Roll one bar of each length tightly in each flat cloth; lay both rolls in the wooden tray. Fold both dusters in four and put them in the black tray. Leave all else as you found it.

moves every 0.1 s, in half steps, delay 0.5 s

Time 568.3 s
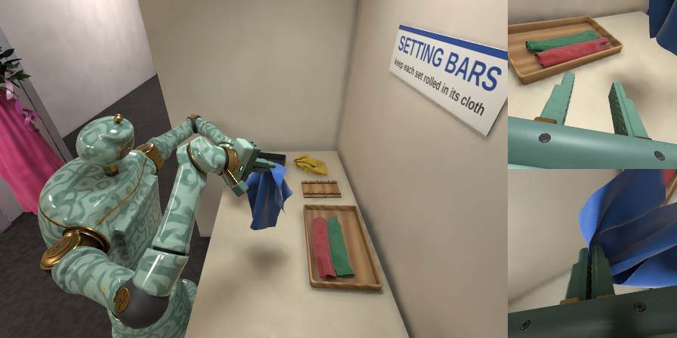C535 R507594391575547546456588483002e442610310 L500649444563535430426500433040e419626538

hold
hold
hold
hold
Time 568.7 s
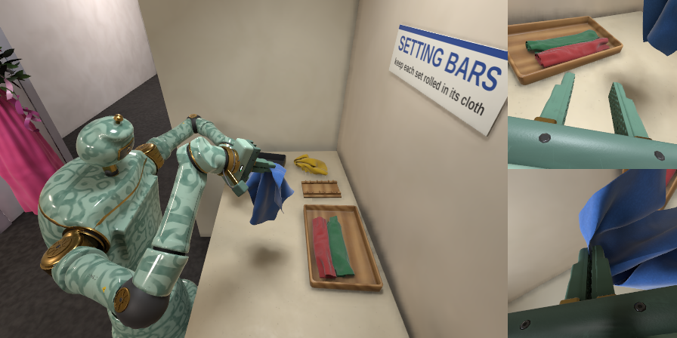C535 R507594391575547546456588483002e442610310 L500649444563535430426500433040e419626538

hold
hold
hold
hold
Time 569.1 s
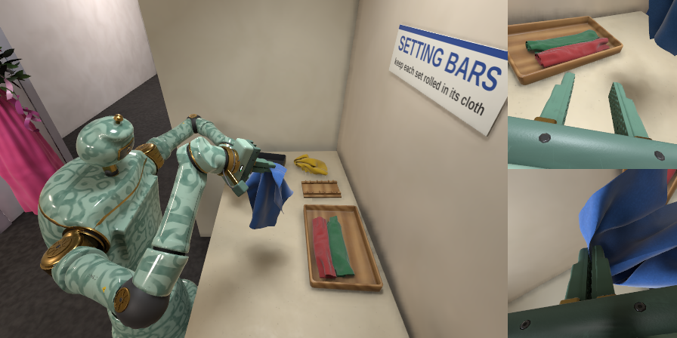C535 R507594391575547546456588483002e442610310 L500649444563535430426500433040e419626538

hold
hold
hold
hold
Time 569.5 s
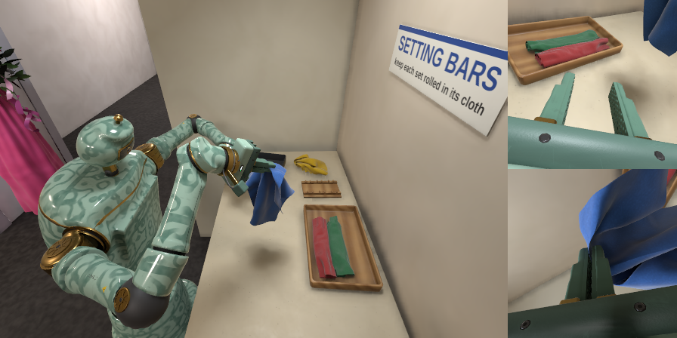C535 R507594391575547546456588483002e442610310 L500649444563535430426500433040e419626538

hold
hold
hold
hold
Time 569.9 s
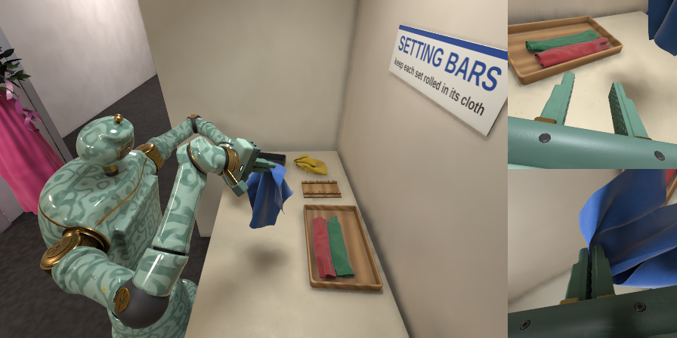C535 R507594391575547546456588483002e442610310 L500649444563535430426500433040e419626538

hold
hold
hold
hold
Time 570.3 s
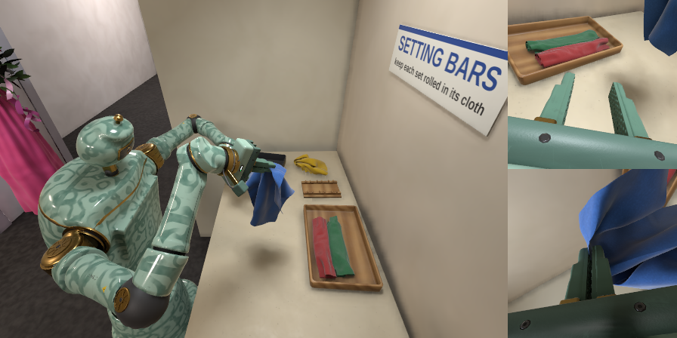C535 R507594391575547546456588483002e442610310 L500649444563535430426500433040e419626538

hold
hold
hold
hold
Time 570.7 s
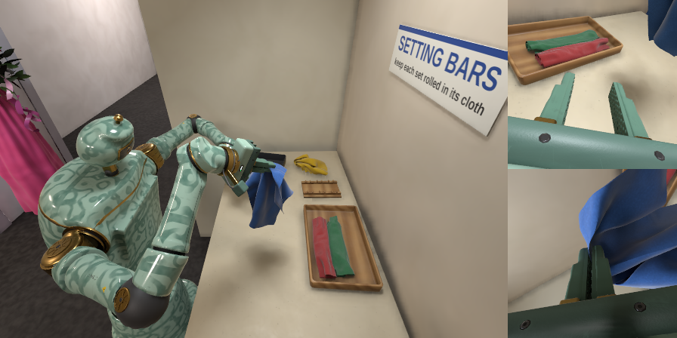C535 R507594391575547546456588483002e442610310 L500649444563535430426500433040e419626538

hold
hold
hold
hold
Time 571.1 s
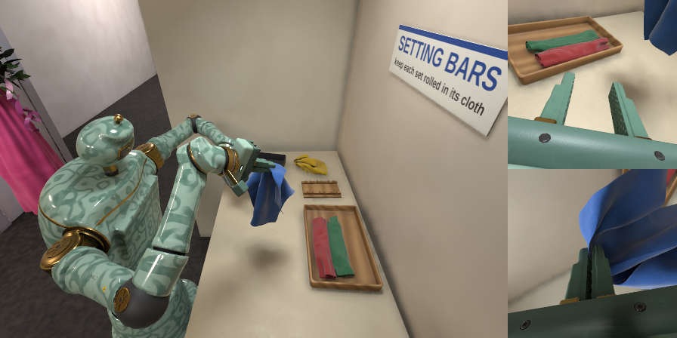C535 R507594391575547546456588483002e442610310 L500649444563535430426500433040e419626538

hold
hold
hold
hold
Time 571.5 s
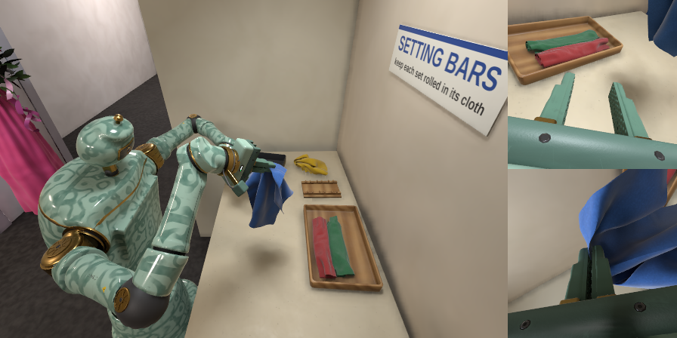C535 R507594391575547546456588483002e442610310 L500649444563535430426500433040e419626538

hold
hold
hold
hold
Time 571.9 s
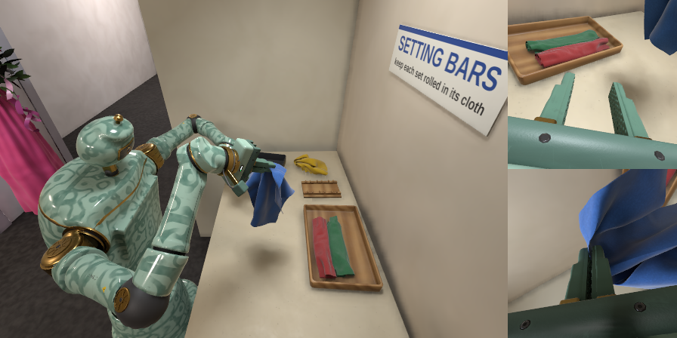C535 R507594391575547546456588483002e442610310 L500649444563535430426500433040e419626538

hold
hold
hold
hold
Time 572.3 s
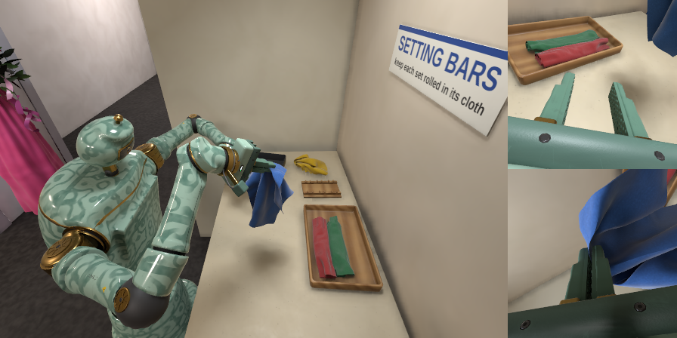C535 R507594391575547546456588483002e442610310 L500649444563535430426500433040e419626538

hold
hold
hold
hold
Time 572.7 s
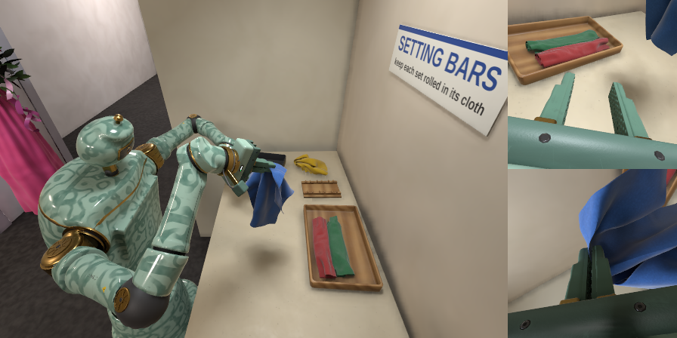C535 R507594391575547546456588483002e442610310 L500649444563535430426500433040e419626538

hold
hold
hold
hold
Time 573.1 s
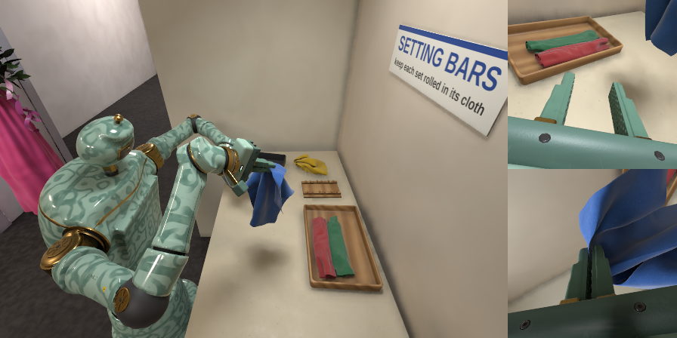C535 R507594391575547546456588483002e442610310 L500649444563535430426500433040e419626538

R500494502500492500500 L502494486493506497500
R505488503500484500500 L504490471487514494497
R507486503500482500500 L503490465485518492500
R507486503500482500500 L503490467482518490500
R505488503500482500500 L505490469484516490500e521530489
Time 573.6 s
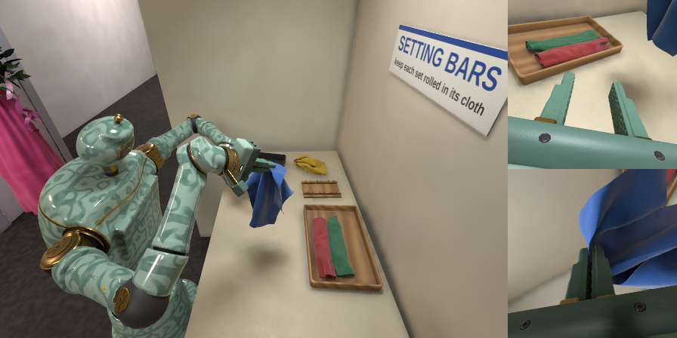C535 R507594391575547546456588483002e442610310 L500649444563535430426500433040e419626538

R504488501500484500500 L506490471485514492500
R504488501500484500500 L502492469483516492500
R503486504502482498500 L502490469482516490497
R503486504502482498500 L504488469482518490500
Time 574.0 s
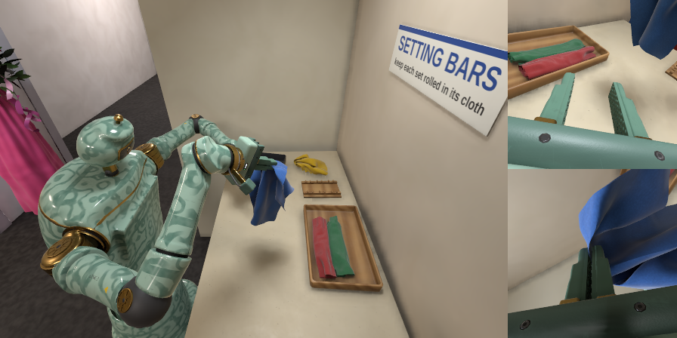C535 R508592391569547555458588477002e443611311 L500647437556524421418497442040e423625536

R504486501500482500500 L504488469482518490500
R504488501500482500500 L502488469482516490500
R505486503500482500500 L501488467482516490497
R504486501500484500500 L503490467482516490500
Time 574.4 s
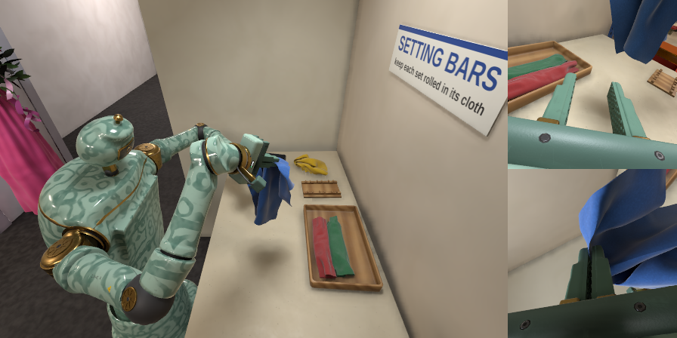C535 R509590392563547562460588473002e444612312 L502646432548514414413496451034e426636534

R504486501500484500500 L504490469482516490500
R504486501500482498500 L504490471482516490500
R502486502500482498500 L502490471483516492500
R500490502502488500500 L501492480489512494500
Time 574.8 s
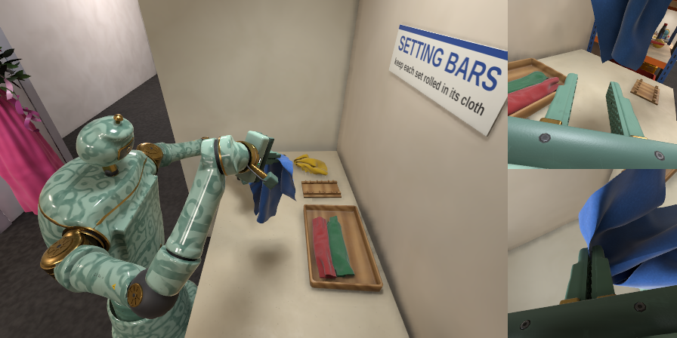C535 R510587393554547570465588468002e445612315 L503643426538500407407497462031e430652528

L499496490495504497500
hold
R498498500
hold
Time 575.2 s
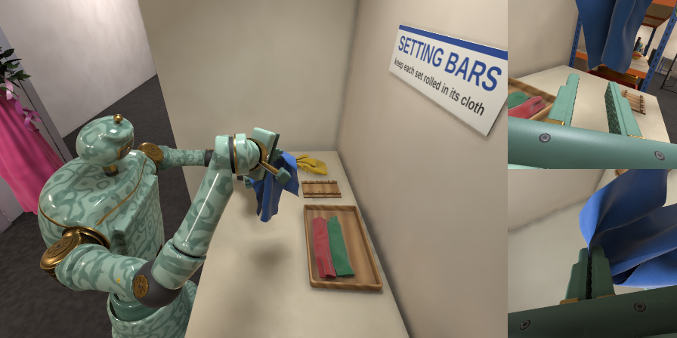C535 R511584393543547577470588463002e447611320 L504641418524485404403499476031e435666515

hold
hold
hold
hold
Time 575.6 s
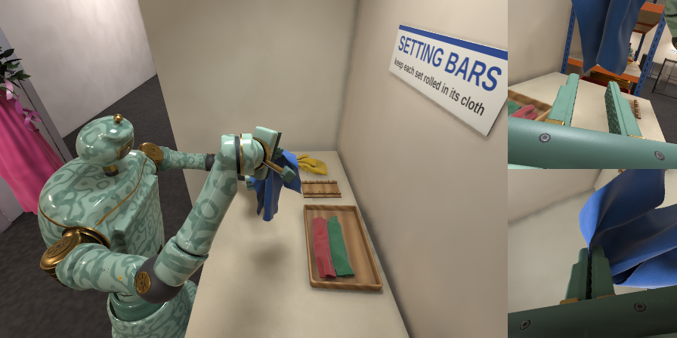C535 R511584393542547578470588463002e447611321 L504641417522482404403500478031e436668513

hold
hold
hold
hold
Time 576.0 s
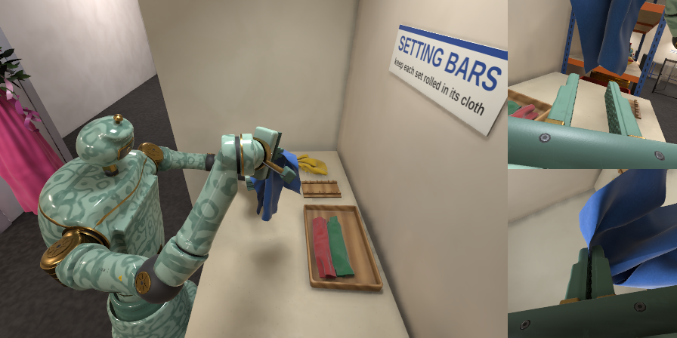C535 R511584393542547578470588463002e447611321 L504641417522483404403500478031e436668513

hold
hold
hold
R498494500 L503496492496506501497
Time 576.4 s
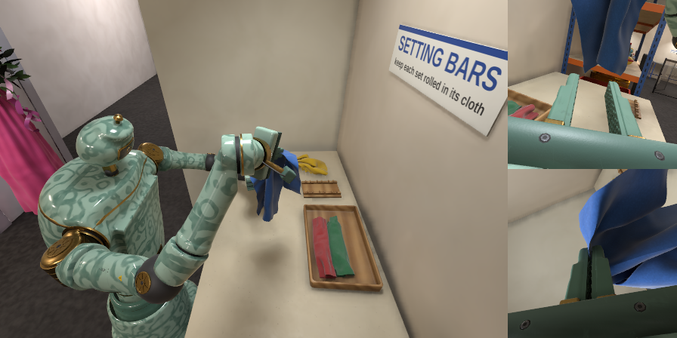C535 R511584393542547578470588463002e447611321 L504641417522483404403500478031e436668513

R498490500 L508492483490512499500
R498488500 L509492478488514500500
R500490498 L507492479488514500500
R498488500 L507490481488514500500
R498488500 L509490478488514500497
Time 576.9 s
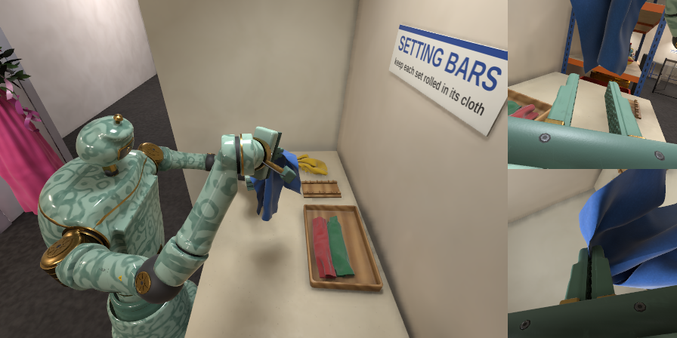C535 R511584393542547578470588463002e447611321 L504641417522483404403500477031e436668513

R498488500 L509492478488514498500
R498488500 L507492479486514498500
R498488500 L507492481488514500500
R498488500 L507492481488514500500
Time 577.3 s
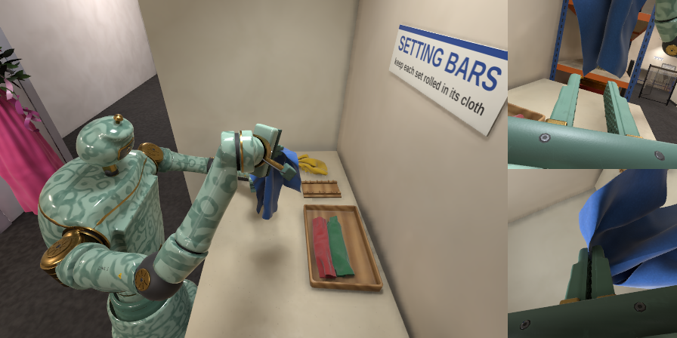C535 R511582393542547578470588463002e447609322 L506640413513475404401499487028e440670506

R498488500 L509492480488514500500
R498490500 L509492478488512500497
R498488500 L507492479488512500500
R498488498 L505492481488512500500
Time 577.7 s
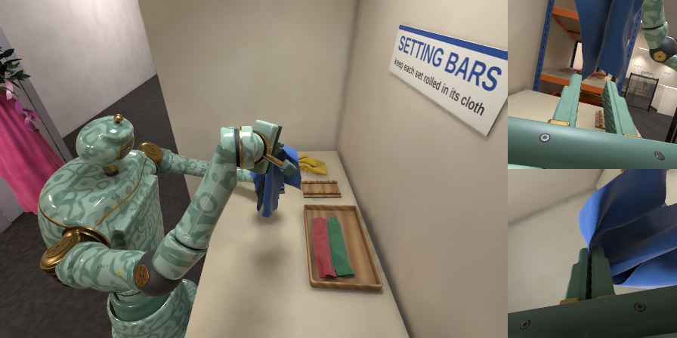C535 R512580393542547578470588463002e447607323 L508638409502466406400499498025e444671496

L504494489492508499500
hold
hold
hold
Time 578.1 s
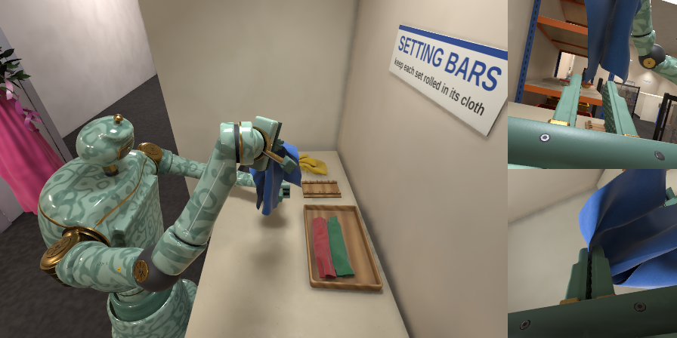C535 R511578393542547578470588463002e447605324 L510637405493458409400499508024e449669486

hold
hold
hold
hold
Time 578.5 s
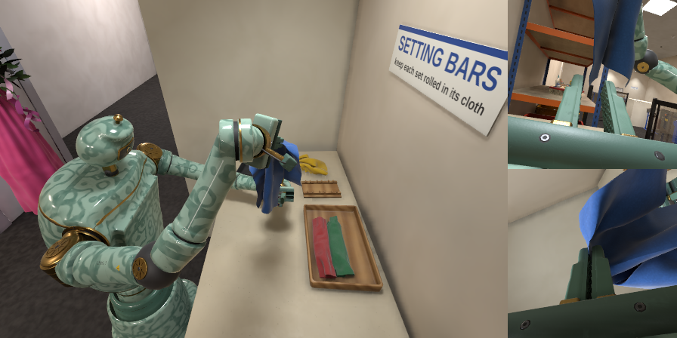C535 R511576393542547578470588463002e446604325 L511636402487453413401500514022e452667479

L496498501
R496498501
hold
hold
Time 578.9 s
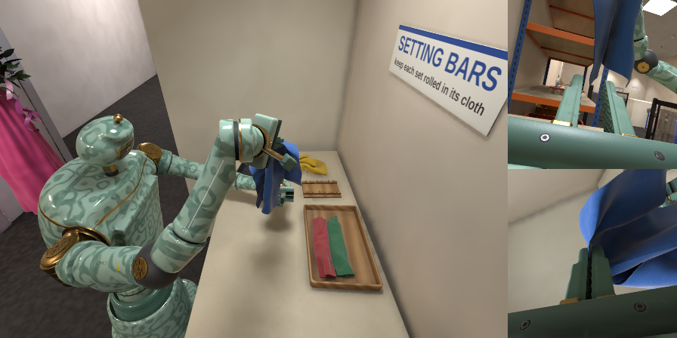C535 R511576393542547578470588463002e447604325 L511636402488453413401500514022e451667479

hold
hold
hold
hold
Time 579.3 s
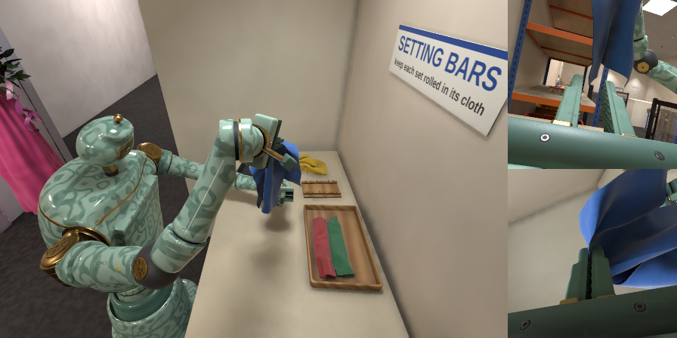C535 R511576393542547578470588463002e446604325 L511636402488453413401500514022e451667480

hold
hold
hold
hold
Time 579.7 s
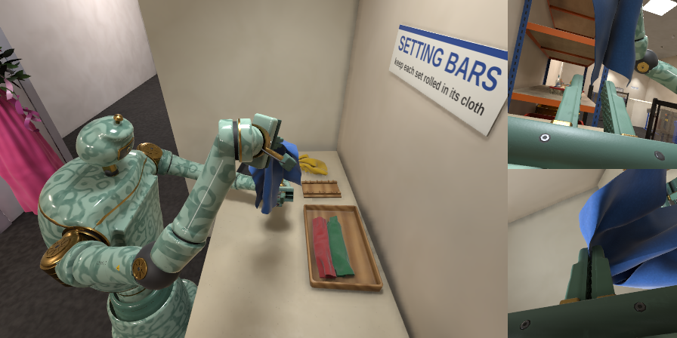C535 R511576393542547578470588463002e446604324 L511636402488453413401500514022e451667480

L497494492
L496490484
L495486479
L497488480
L495488482
L495488481
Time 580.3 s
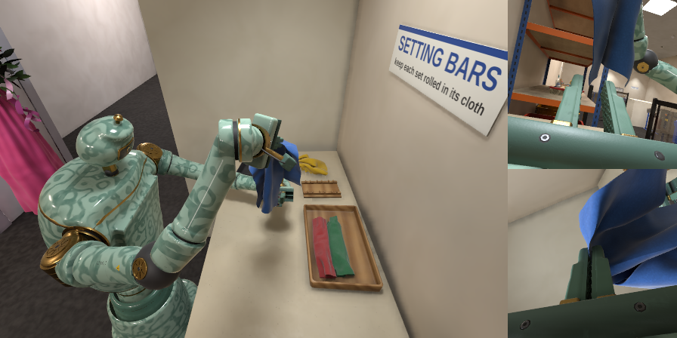C535 R511576393542547578470588463002e446604325 L511636402488453413401500514022e451667480

L495488481
L495488482
L498492488
hold
